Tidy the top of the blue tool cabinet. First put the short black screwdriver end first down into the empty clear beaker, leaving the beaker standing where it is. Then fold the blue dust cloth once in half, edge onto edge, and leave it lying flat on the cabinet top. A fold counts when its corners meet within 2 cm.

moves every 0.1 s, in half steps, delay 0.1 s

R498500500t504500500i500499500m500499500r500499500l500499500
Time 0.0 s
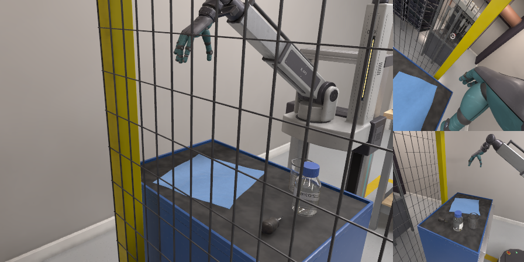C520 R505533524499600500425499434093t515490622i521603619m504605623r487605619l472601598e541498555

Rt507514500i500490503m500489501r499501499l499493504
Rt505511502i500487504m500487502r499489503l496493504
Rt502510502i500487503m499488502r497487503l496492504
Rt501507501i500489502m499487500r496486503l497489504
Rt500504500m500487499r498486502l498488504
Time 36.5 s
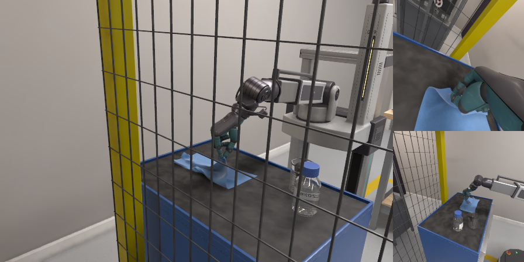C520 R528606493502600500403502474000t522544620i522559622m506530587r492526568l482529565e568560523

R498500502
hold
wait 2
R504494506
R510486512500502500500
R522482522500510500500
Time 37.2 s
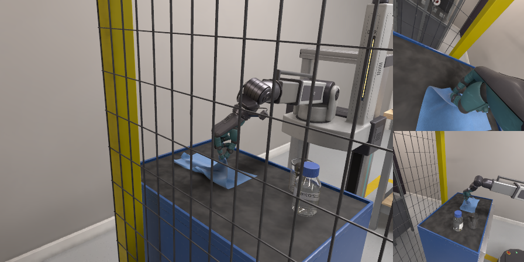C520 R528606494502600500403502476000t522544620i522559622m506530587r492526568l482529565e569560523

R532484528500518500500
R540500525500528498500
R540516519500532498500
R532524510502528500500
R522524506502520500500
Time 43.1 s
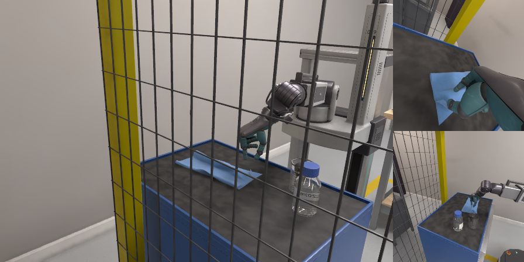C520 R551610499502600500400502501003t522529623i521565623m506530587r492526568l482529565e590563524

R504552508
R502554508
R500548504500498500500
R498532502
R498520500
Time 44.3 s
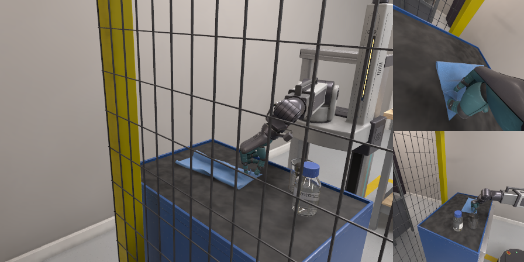C520 R552624501502600500400502500002t522530623i521564623m506530587r492526568l482529565e591575526

Ri499490497
Rt501509496i499494498
Ri499491497
hold
Ri499490497
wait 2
R496490500
R492478498i500491497
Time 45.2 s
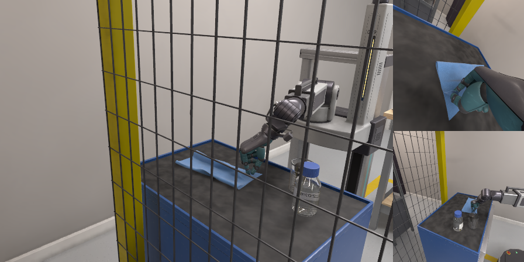C520 R552624501502600500400502500000t522544620i521558622m506530587r492526568l482529565e591575526

R488464496500496500500
R484452492500490500500
R478442488500480500500i499490497
R472438486498472500500i499489496
R468440484498468500500
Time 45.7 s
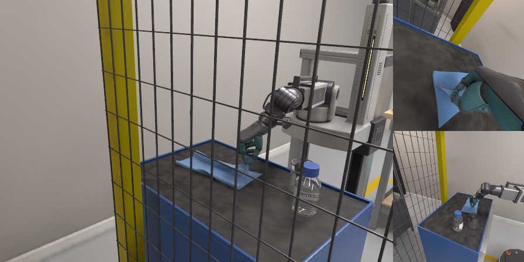C520 R548612499502600500401502490000t522544620i522559622m506530587r492526568l482529565e588567526

R464442482500466500500i499490497
R462442481500464500500i499489496
R460446483500466500500
R468456486498472500500
R478468492498482500500i499488496
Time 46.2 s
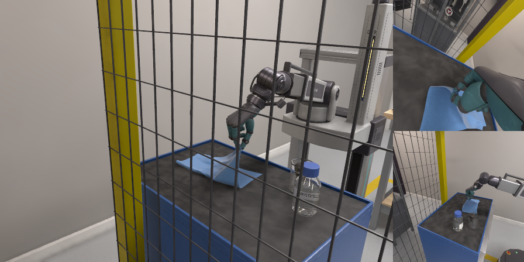C520 R539597494502600501408502460000t522544620i522559622m506530587r492526568l482529565e578554527

R490484496500490500500
R496494500
hold
Ri498489496
hold
hold
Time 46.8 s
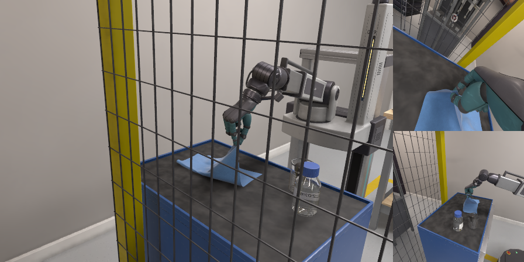C520 R538594493502600501411502454000t522544620i522558622m506530587r492526568l482529565e575550528

Ri499488496
R500502502
R508506508
R518512516498504500500
R530520524496512504500i499489496
R538528527496520508500
R542534527494528510500
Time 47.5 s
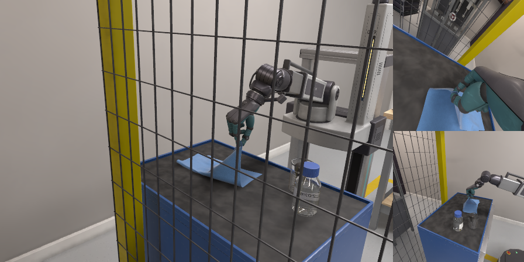C520 R542597496500600500409500458000t522544620i521558622m506530587r492526568l482529565e579553531

R542538525494532512500i500488496
R540540521494532512500
R538544519494532512500
R534546518494532512500
R532550516494532512500
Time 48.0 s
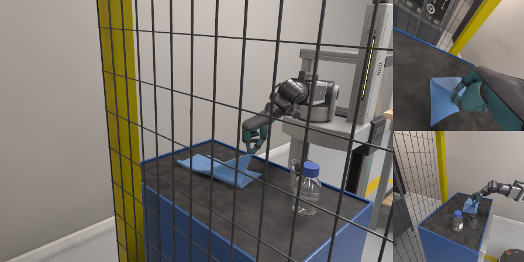C520 R553607502489599495402488484000t522544620i522558622m506530587r492526568l482529565e597565534

R528552512494532512500
R522548510494528510500
R514536506496522508500
R506522504498514504500
hold
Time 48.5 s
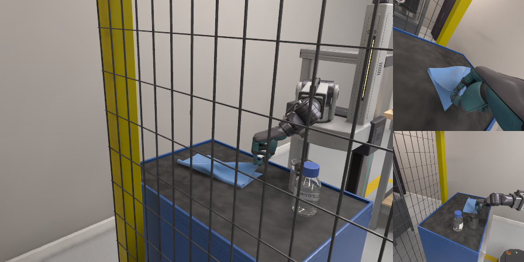C520 R559618505477597494403478510000t522544620i522558622m506530587r492526568l482529565e608578532

hold
hold
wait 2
R496502500
hold
hold
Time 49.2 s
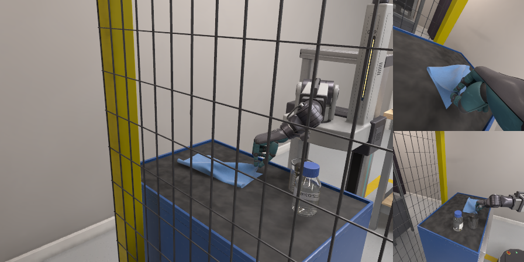C520 R560620505477597495403477513000t522544620i522558622m506530587r492526568l482529565e608579531

R496500502
hold
hold
R498500500t500503499i499491497
Rt499485502i499507501
hold
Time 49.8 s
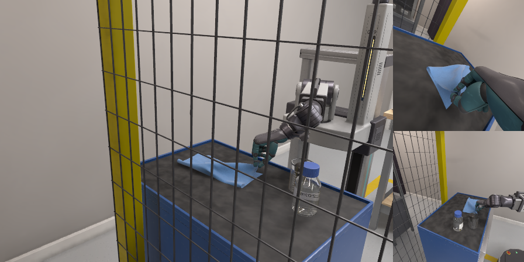C520 R559620505477597495403478513000t522543620i522558622m506530587r492526568l482529565e608579531

hold
Ri500503501
hold
hold
hold
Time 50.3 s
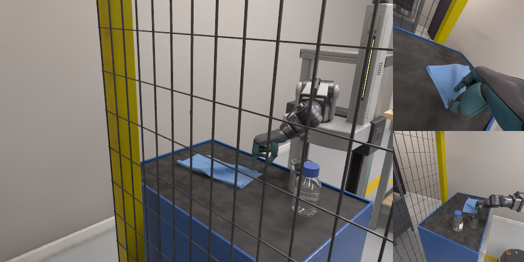C520 R559620505477597495403478513003t521529622i521565623m506530587r492526568l482529565e608579531

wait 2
R496498500500494496500
R494498502502488490500
R492496504506482482500
R490496504508478478500
R488496504508474474500
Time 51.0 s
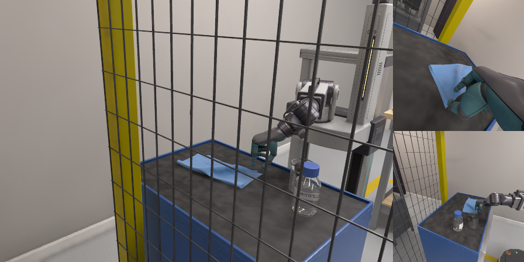C520 R559619506484599495401484505003t521529622i521565623m506530587r492526568l482529565e605577533

R488498504506472474500
R488502504506472476500
R490508504506474476500
R490512504506476476500
R492514502506478480500
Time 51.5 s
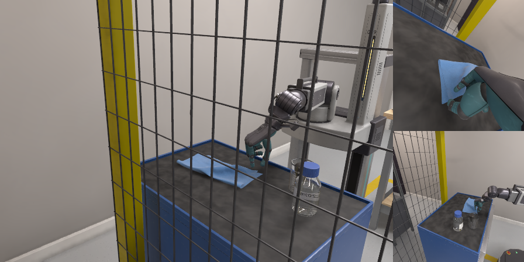C520 R558620507506600500402506481003t521529622i521565623m506530587r492526568l482529565e594571537

R494516502504484486500
R494516502
R496514502502498498500
R498510500
R498506500
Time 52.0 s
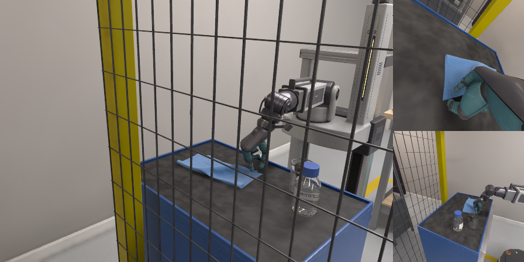C520 R557624507516599505406517470003t521529622i521565623m506530587r492526568l482529565e588572537

hold
hold
hold
R498502500
R498504500
hold
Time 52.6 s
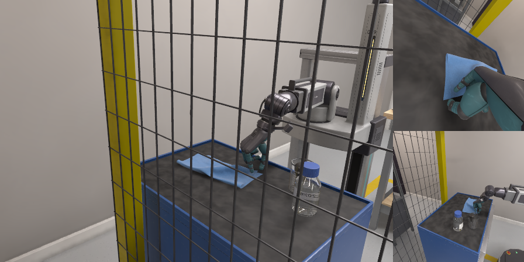C520 R557625507516599505406517470003t521529622i521565623m506530587r492526568l482529565e588573537

hold
hold
R498502500
hold
R498502500
hold
hold
R498502500
R498504500
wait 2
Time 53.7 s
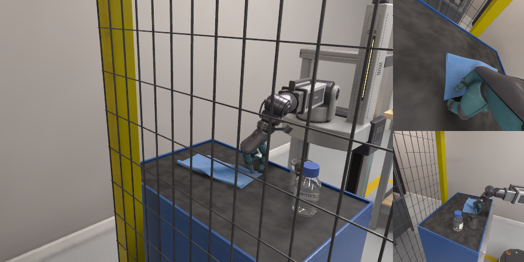C520 R557625507516599505406517470003t521529622i521564623m506530587r492526568l482529565e588574537

R502504498500500498500
R508504494
R512504490
R514504488i500501500
R514504490
R510502492
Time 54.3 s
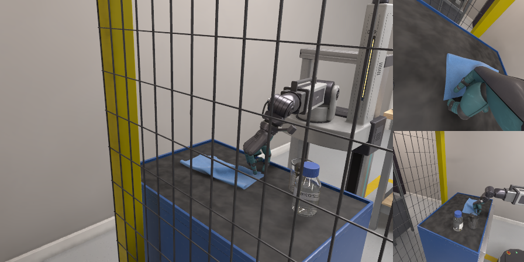C520 R560625505517599505406517470003t521529622i521564623m506530587r492526568l482529565e590574535

hold
R500504498
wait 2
R498494500
R498482502
R492468510500496500500
